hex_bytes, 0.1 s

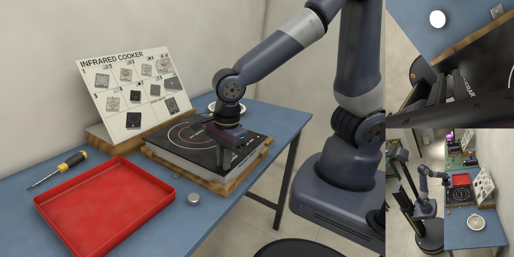R 85 388 553, 1 100 0, -59 0 81, 15. Base. Camera 466, 0 45 89, 100 0 0

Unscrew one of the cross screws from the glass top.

8057FA80780B80689DFFF800800800
